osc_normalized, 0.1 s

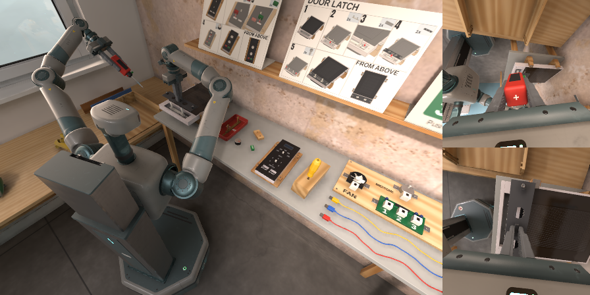R 572 55 996, 1 0 -100, 93 -36 1, 11. L 568 396 1135, -1 -71 -71, 100 -2 0, 42. Base. Camera -307 -513 1654, 65 23 -72, 33 -94 0

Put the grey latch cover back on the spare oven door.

[-0.005, 0.001, 0.001, 0.000, 0.000, 0.000, 0.99, -0.002, 0.001, 0.001, 0.000, 0.000, 0.000, 0.50, 0.000, 0.000, 0.000]
